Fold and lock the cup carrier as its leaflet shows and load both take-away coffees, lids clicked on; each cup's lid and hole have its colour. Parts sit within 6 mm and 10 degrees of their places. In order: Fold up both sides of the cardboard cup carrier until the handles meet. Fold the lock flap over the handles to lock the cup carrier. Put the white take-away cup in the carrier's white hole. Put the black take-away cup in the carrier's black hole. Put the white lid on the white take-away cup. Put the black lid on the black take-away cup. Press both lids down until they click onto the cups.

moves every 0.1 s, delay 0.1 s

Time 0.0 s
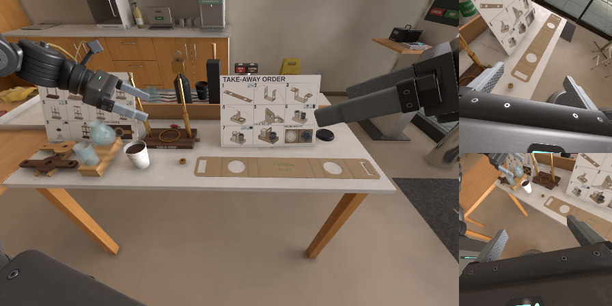C543 R534532307437560550567510573110e633515259 L443566366580557520527497404110e357551302 E520542

hold
R500498500 L500498500
R500494500e500494500 L500494500e500494500
R500488500e500488500 L500488500e500487500
R500483499e500483500 L500482499e500482500
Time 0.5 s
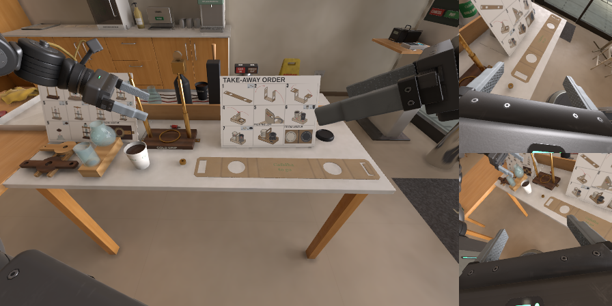C543 R534532307437560550567510573110e633516259 L443566366580557520527496404110e357552302 E520542

R500478499e500479500 L500477499e500480501
R500473499e499475499 L500473500e501478502
R500476500e499477500 L500476500e501478501
R500478500e500478500 L500478500e500478500
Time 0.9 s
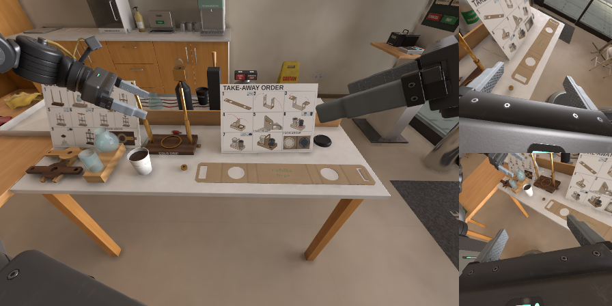C543 R534530307437560550567510573110e632516259 L443564366580557520527497404110e357552303 E520542

R500478500e500478500 L501479500e500478500
R500478500e500479500 L500479500e500479500
R500480500e500480500 L500480499e500480500
R500480500e500480500 L500480500e500480500
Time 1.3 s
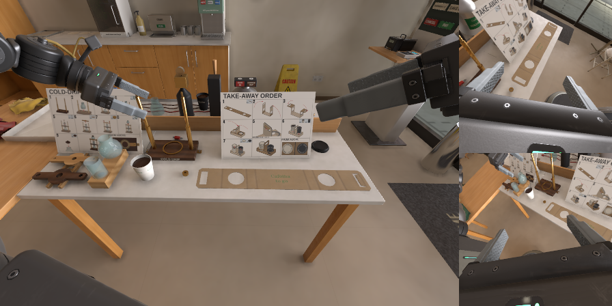C543 R534530307437560550567510573110e632515259 L443564366580557520527497404110e358552303 E520542

R500479500e500480500 L500479500e500479500
R500480500e500481500 L500480500e500480500
R500482500e500481500 L500481500e500481500
R501481500e501481500 L500481500e500481500
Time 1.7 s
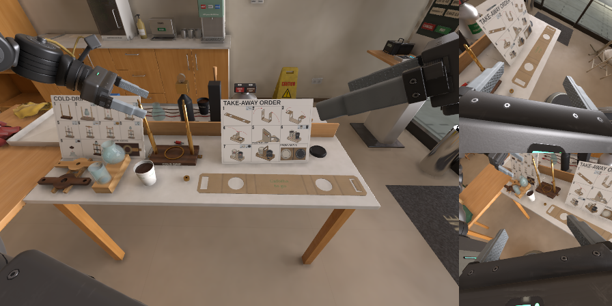C543 R534530308437560550567510573110e632515259 L443564366580557520527497404110e358551303 E520542

R501479500e501480500 L501479500e500480500
R500479499e500479500 L501479499e500479500
R500479499e500479500 L500479499e500479499
R500481500e500480500 L500481500e499480499
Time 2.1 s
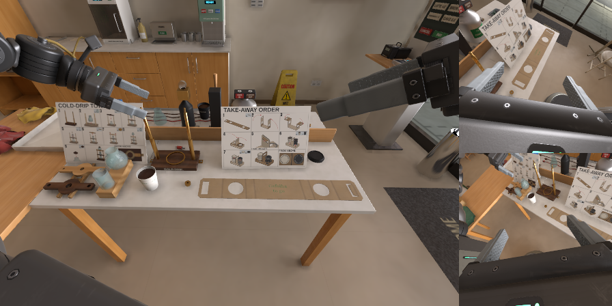C543 R534530307437560550567510573110e632514259 L443564366580557520527497404110e358551303 E520542

R500482500e500481500 L500482500e500480499
R500485500e501483501 L500484500e499481498
R500490500e501487501 L500489500e499486498
hold
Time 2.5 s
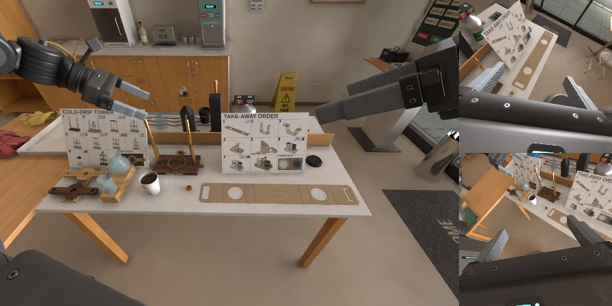C543 R534532307437560550567510573110e633516259 L443565366580557520527497404110e357552302 E520542

hold
hold
hold
hold
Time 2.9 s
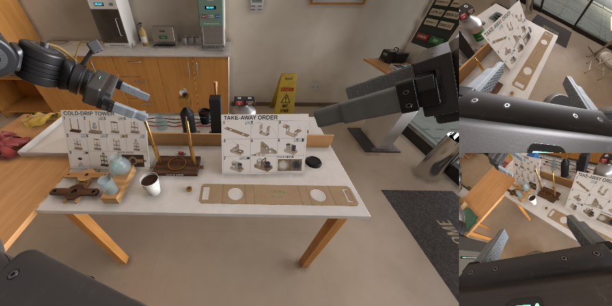C543 R534532307437560550567510573110e633515259 L443566366580557520527497404110e357551302 E520542

hold
B500500495
B500500485
R501499500 B500500473
B500500463
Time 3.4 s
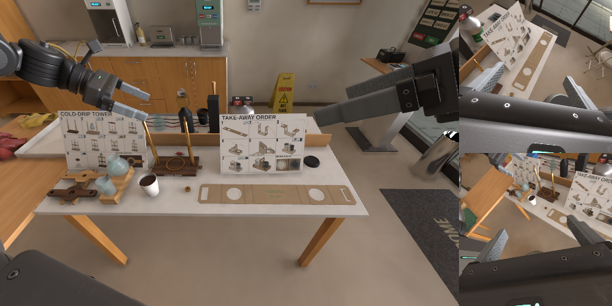C543 R534532307437560550568510573110e634515257 L443566366580557520527497404110e359551304 E520542

R503500499 L503499500 B500500454
B500500445
B500500438
R501499499 L501500500 B500500432
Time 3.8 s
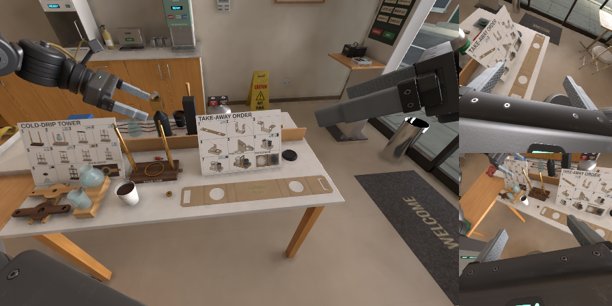C543 R534532307437560550567510573110e634515256 L443566366580557520527497404110e360551306 E520542

B500500427
B500500423
L502499499 B500500422
B500500422
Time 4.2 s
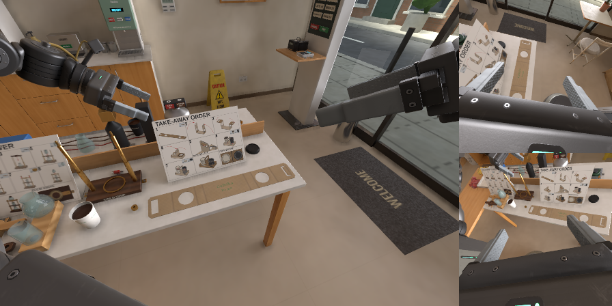C543 R535532307437560550567510573110e634515255 L444566366580557520527496404110e360551306 E520542

B500500423
B500500426
B500500430
B500500435
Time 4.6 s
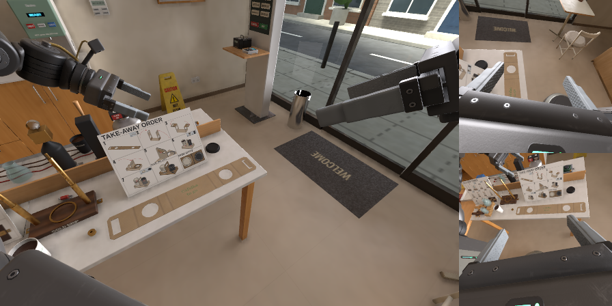C543 R535532307437560550567510573110e634515255 L444566366580557520527496404110e360551306 E520542

B500500442
B500500450
L498500499 B500500459
B500500470
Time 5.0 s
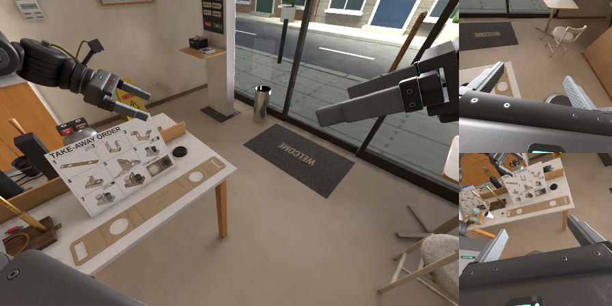C543 R535532307437560550567510573110e633515259 L444566366580557520527497404110e357551303 E520542

R498500500 B500500480
L498500500 B500500490
R498500501 L497500500 B505500498
B516500501
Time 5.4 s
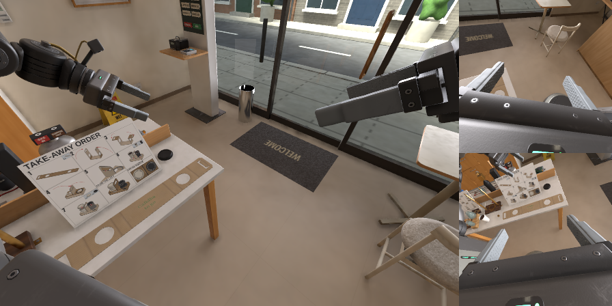C543 R534532307437560550567510573110e633515260 L443566366580557520527497404110e357551303 E520542

B529500501
B541500500
B551500500
B557500501
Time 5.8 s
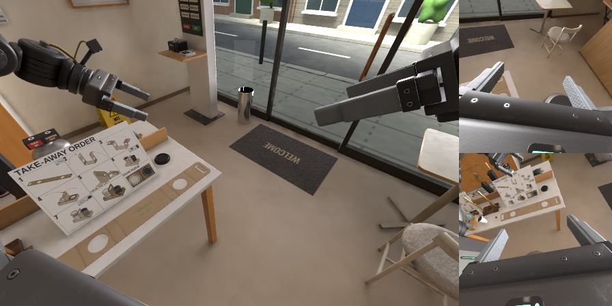C543 R534532308437560550568510573110e634515263 L443565366580557520527497404110e359551306 E520542

L501500501 B560500501
B558500500
B553500500
B545500500
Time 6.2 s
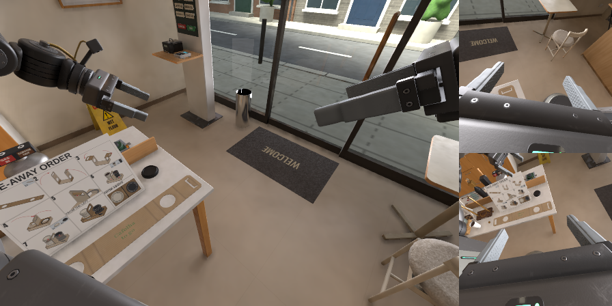C543 R534532307437560550567510573110e633515261 L443566366580557520527496404110e358551304 E520542

B535500500
B522500500
B509500501
B501500505
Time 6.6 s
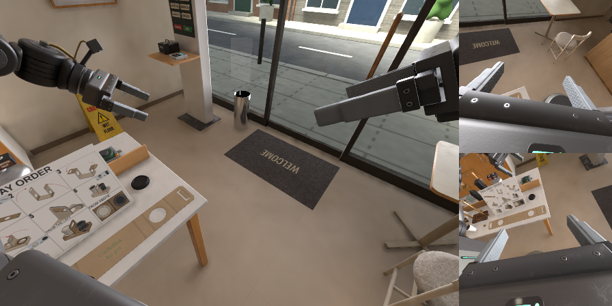C543 R534532307437560549567511573110e632515258 L443566366580557520527496404110e357551300 E520542

B499500513
B499500522
L499501502 B499500530
B500500537
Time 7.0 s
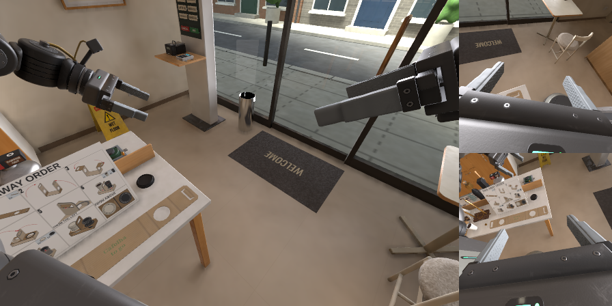C543 R534532308437560550567510573110e632515262 L443565366580557520527497404110e356551301 E520542

B501500545
R498499499 B500500552
R498499498 L498499498 B500500558
B500500563
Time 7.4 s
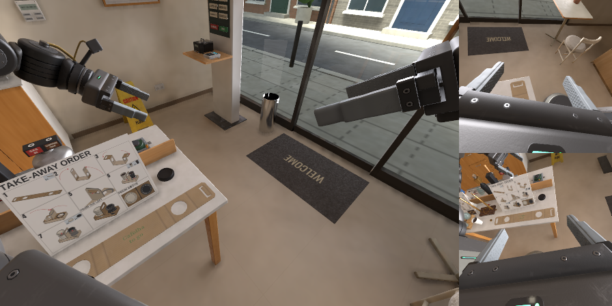C543 R534532308437560550567510573110e631515262 L443566366580557520527496404110e355551298 E520542

B500500569
B500500573
B500500576
B500500579
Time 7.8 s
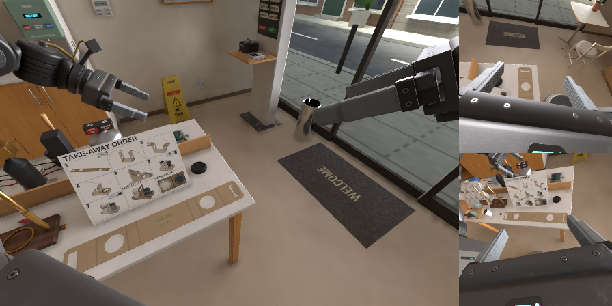C543 R534532308437560550567510573110e632515259 L443566366580557520527497404110e357551302 E520542

B500500581
R499500499 L499500498 B500500582
L499500499 B500500580
B500500579
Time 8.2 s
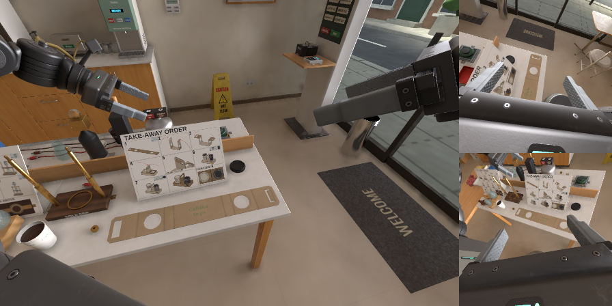C543 R534532308437560550567510573110e631515264 L443566366580557520527496404110e355551297 E520542

B500500579
B500500577
B500500573
B500500568
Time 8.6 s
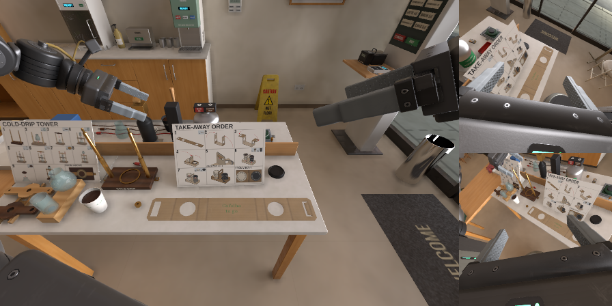C543 R534532308437560550567510573110e631515263 L442566366580557520527496404110e355551298 E520542

B500500563
L502499500 B500500557
B500500550
B500500544
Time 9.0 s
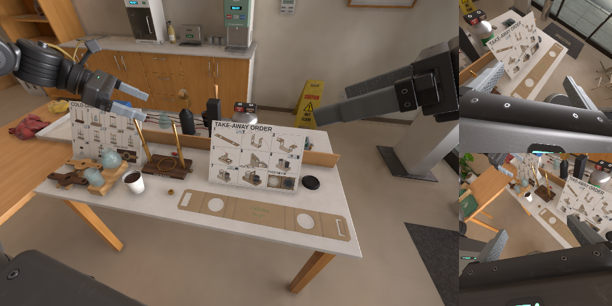C543 R534532308437560550567510573110e632515262 L443566366580557520527497404110e356551299 E520542

L501500499 B500500537
R501499499 B500500528
L501500500 B500500520
R502500499 B500500512
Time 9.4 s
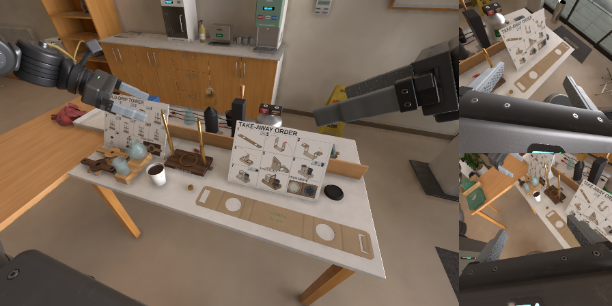C543 R534532307437560550567510573110e633515260 L443566366580557520527497404110e357551301 E520542

L503500500
R502500500
hold
hold
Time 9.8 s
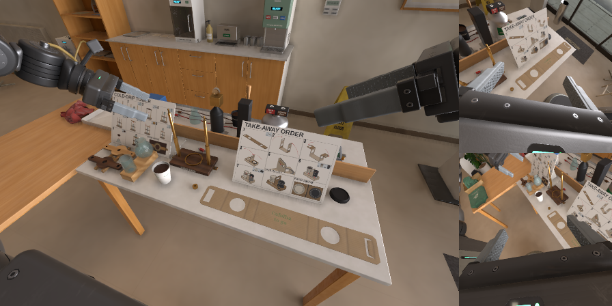C543 R534532307437560550567510573110e633515259 L443566366580557520527497404110e357551302 E520542

hold
hold
E488505
E464514
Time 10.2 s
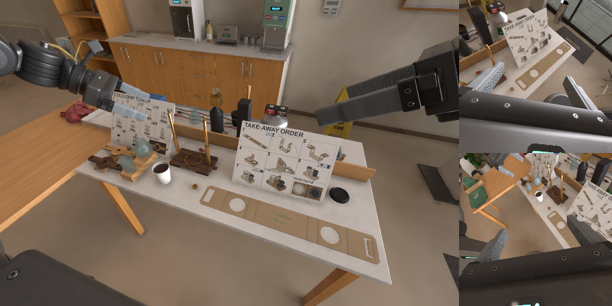C543 R534532308437560550567510573110e633515260 L443566366580557520527497404110e357551302 E520542

E438524
E425528
E436524
hold
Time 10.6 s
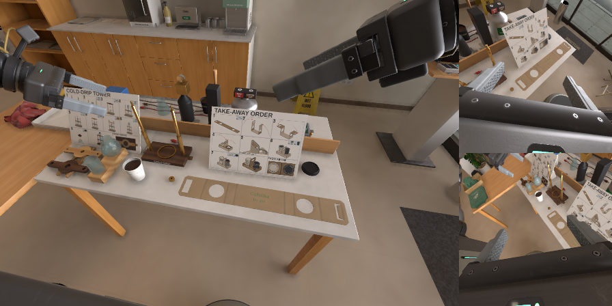C548 R513530315427560532547510588110e621513293 L411564349572557539550497413110e343549265 E505548

hold
hold
hold
hold
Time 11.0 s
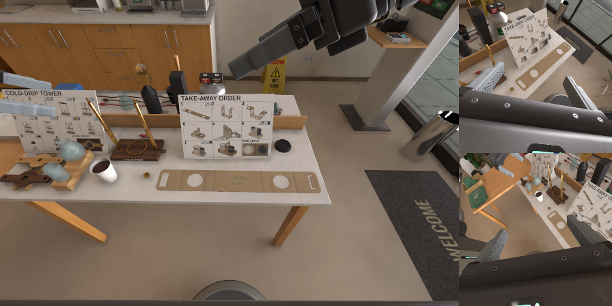C550 R505529316424560526539510592110e614512304 L400563341568557546558497418110e341548251 E500550

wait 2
R507513518497506501500 L505518506494495501500
R514526537493511503500 L510536513488491502500
R519532547492514504500 L514545518485489503500
R520533549492514503500 L514545518485488504500
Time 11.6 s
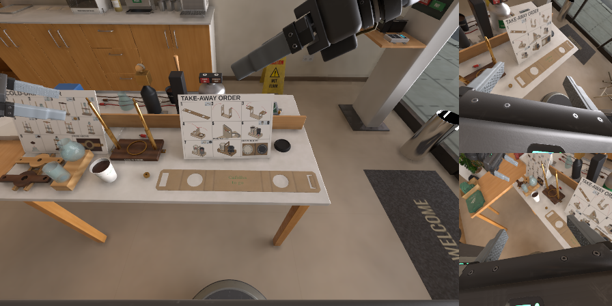C550 R509536326425560530548517586110e618521307 L402573344563563545565489425110e342550258 E500550

R521535545492514502500 L513544514486488504500
R522539540492515502500 L511543510487488504500
R524542535493515500500 L511542507488489504500
R527546533493514499500 L511541506489489505500
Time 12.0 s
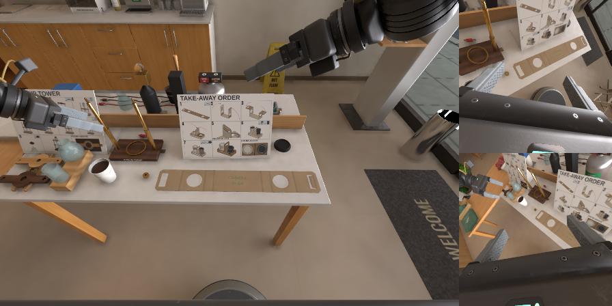C550 R517550343430561536562527574110e621530307 L407589349553574541576479439110e344552266 E500550

R529548531493514498500e510523497 L512539506490489505500
R530549529493514498500e509521496 L512539505491490505500
R530550524493513497500e508521496 L512538502492490505500
R531551519493513496500 L511536500492490505500e511509519
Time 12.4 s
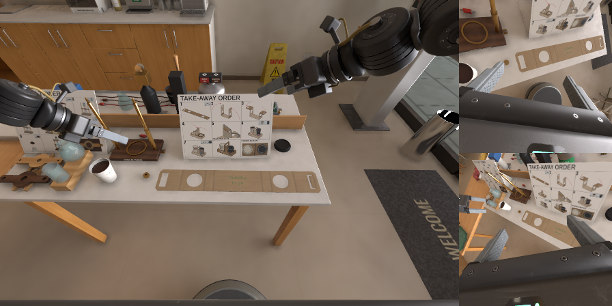C550 R530573358441568543578533554110e626544305 L413609352540584536587477457110e350558279 E500550

R532552514493512495500 L511533499494491505500e512507520
R534552510493511495500 L510532498495492505500
R535553507493511494500 L511531497495492505500
R536554505493511493500 L511531497496491505500
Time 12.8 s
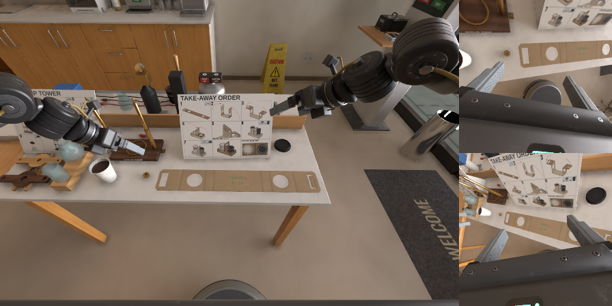C550 R545596364454577545588532536110e629553303 L417624351529590532594480471110e355562287 E500550

R536554502493511493500 L512529497497492504500
R536552498494510493500 L512528496497493504500
R537551492494509492500 L512526495498493504500
R538550488493509491500 L512525494499493504500
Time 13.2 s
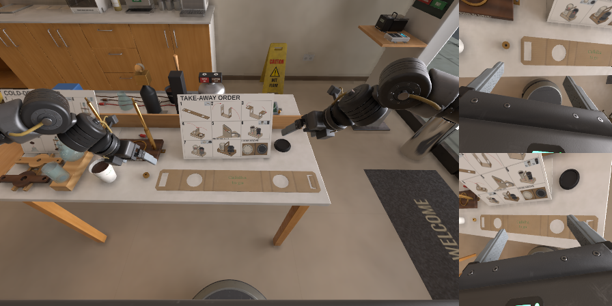C550 R560619364469585543595525519110e632561299 L422636350519593531597485483110e361567294 E500550

R539550485493508491500e505511492 L512524493499493504500
R538549484493507491500e506512491 L512523494499494504500
R537550486493507491500e503516493 L512526496499494504500
R532550491494507492500e500519496 L510529500500495503500
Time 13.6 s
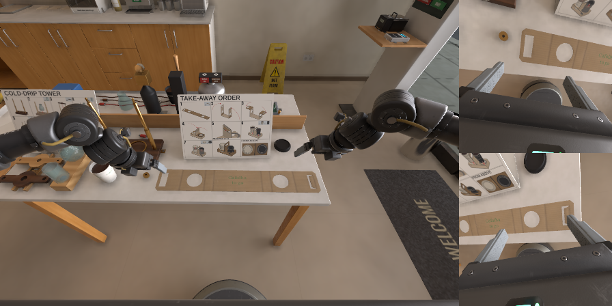C550 R577641358485592536599514506110e634568296 L428647348511595531599491493110e368574299 E500550

R524550500496505494500e495520500 L508534506500496502500
R515550509497503496500 L505540513
R506548517 L502544519500499501500
R501544520 L500544521
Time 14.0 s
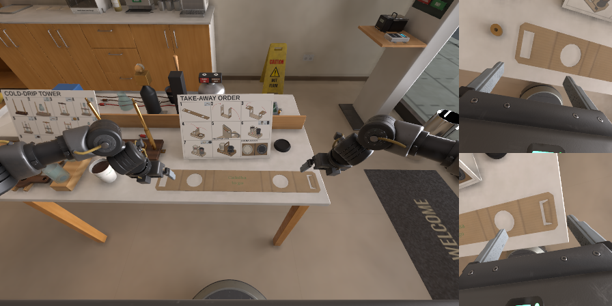C550 R586663359495595531600506498110e630577298 L430663351507595531600494498110e374583302 E500550

R500527514 L499528514
R500508505 L499509505
R499499500
hold
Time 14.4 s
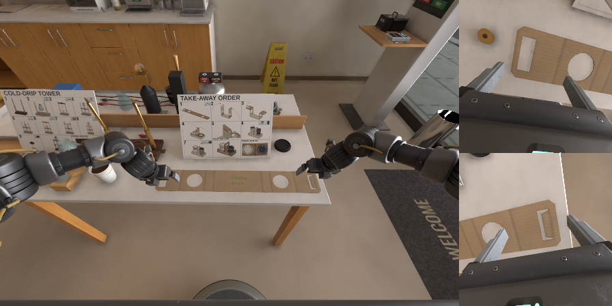C550 R586672363495595531600506498110e627581299 L430673356506595531600494499110e377587302 E500550

hold
hold
R500500502
L500500501
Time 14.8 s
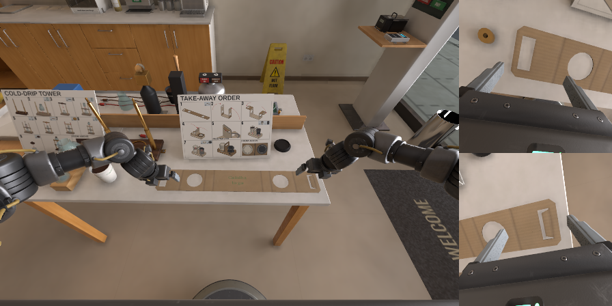C550 R586672363495595531600506498110e627581299 L430672356506595531600494499110e377587302 E500550

R499499501
hold
hold
hold
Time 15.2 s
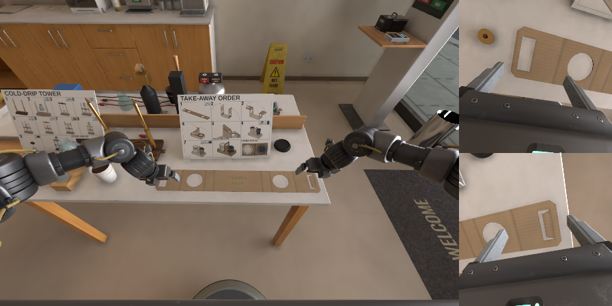C550 R586672364495595531600506498110e626581300 L430672356506595531600494498110e377587302 E500550

R499512499 L501511500
R497523499 L501521500
R497525499 L501524500
R497520500 L501519501
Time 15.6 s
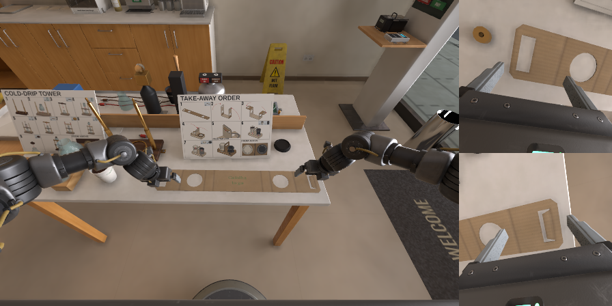C550 R585677364495595531600506498110e625584300 L431677356506595531600494498110e378590302 E500550

R498514500 L501514500
R499509499 L501509499
R499505500 L500505499
hold
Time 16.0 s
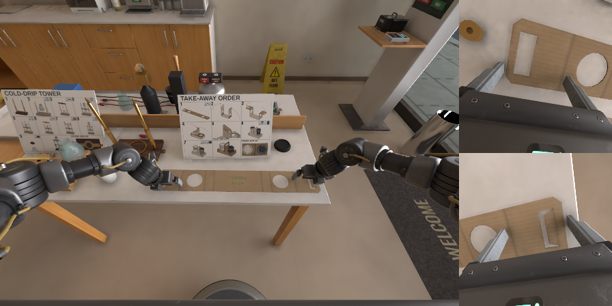C550 R585683364495595531600505498110e622588301 L431683357506595532600494498110e380593302 E500550

hold
R498503500 L502503499499500499500
R497502500 L503501499
R495501500 L504500499
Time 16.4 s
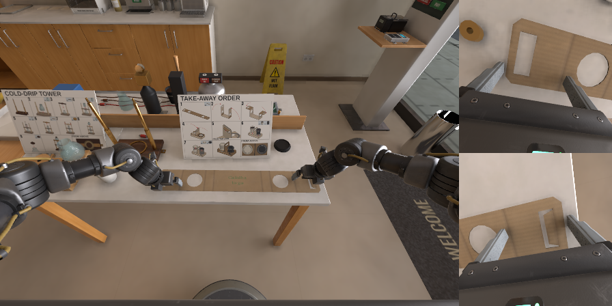C550 R585683364497595531600504498110e622587301 L431683357505595531600496498110e381593302 E500550

R494500500 L505499500
R495500500500500502500
R496499500
R496496500 L502495500
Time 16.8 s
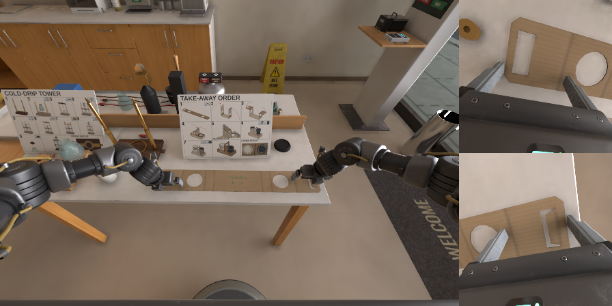C550 R584683364497595531600504498110e622587301 L432683356505595531600495498110e381593302 E500550

R496492500 L503491500
R496489500 L503489500
R496490500 L503491500
R497498500 L502499500
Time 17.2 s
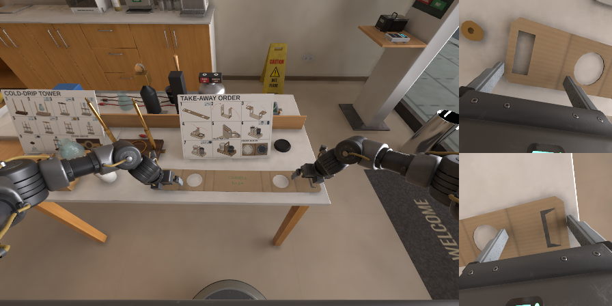C550 R584680364496595531600505498110e623586300 L432680356505595531600495498110e380591302 E500550

R499507499 L501507500
R500509499 L500508500
R501505500 L498505500
R501502500 L498503500
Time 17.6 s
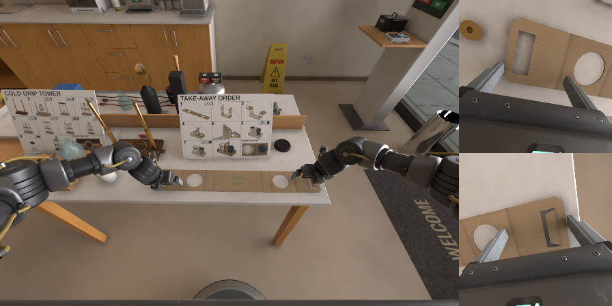C550 R584682364495595531600506498110e623587300 L432682356506595531600494498110e380593301 E500550

R500502500 L499503499
R498501500 L502501500
R497499500 L504499500
R497493500 L504492500
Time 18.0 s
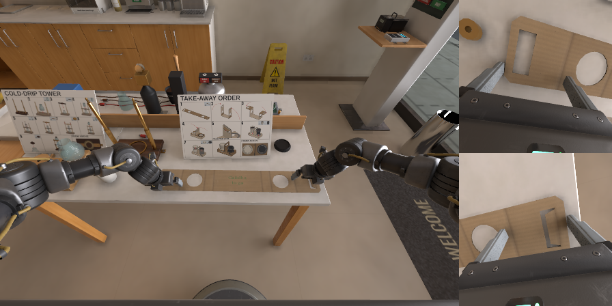C550 R584683364495595531600506498110e622588300 L432683356506595531600494498110e380593301 E500550

R496484500 L504484500
R494474500 L506474500e497485506
R491467500500500502500 L508467500e496481508
R488461500500500504500 L512461500500501496500
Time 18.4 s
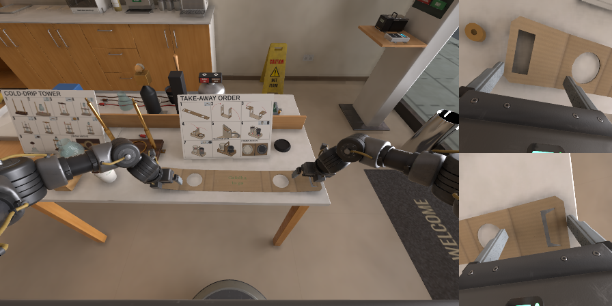C550 R583675364496595531600505498110e625583301 L433675356505595531600495499110e379588304 E500550

R485456500500500507500e509477501 L515456500500501493500
R482452500500500510500 L518452500499500490500
R481452500500500512500 L519451499499500488500
R478454500500499515500 L522454499500500485500
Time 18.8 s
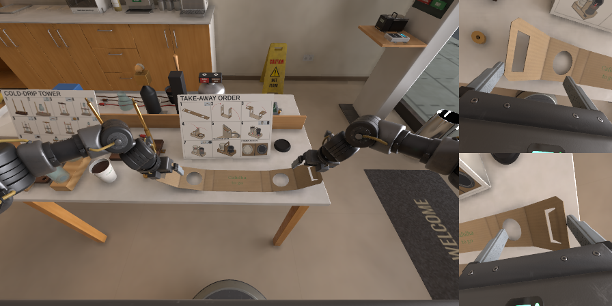C550 R577656364486594532599516498110e629574300 L439656356515594531599484498110e376579304 E500550

R476457500500499517500 L524457500500500482500
R472464500499499515500 L528464500501500485500
R469473501498499510489 L531472499502499490489
R470486502496499503500 L530486499504499497500
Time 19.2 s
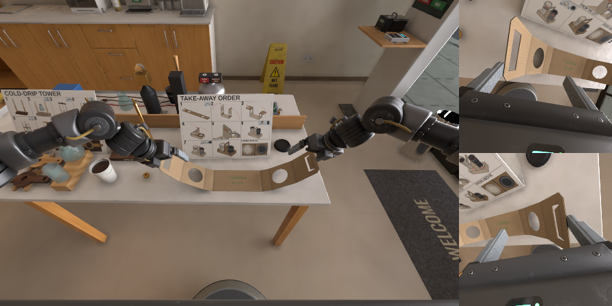C550 R566639364466589531593536499110e630570300 L450639356535588532593464498110e374576304 E500550

R474497502495499498469 L526496501505499502469
R482504501496498496500 L518503501505498504500
R489506500497498496472 L511505500504498504474
R495505499497499496500 L505505498503499504500
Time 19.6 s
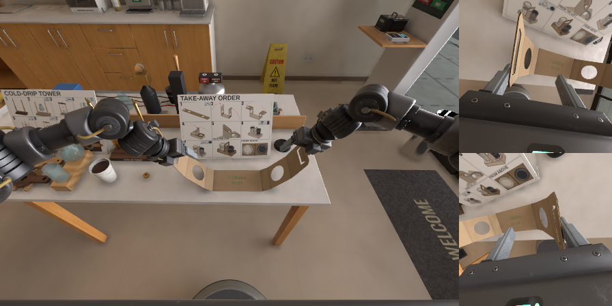C550 R556638364467591525594534499072e623569307 L459638356532587539594466498072e380577308 E500550

R498503499498500497474 L502504498502500503474
R501502500499500498500 L499503500501500502500
R502501500499500498474 L498503500501500502475
R503501500 L497502500
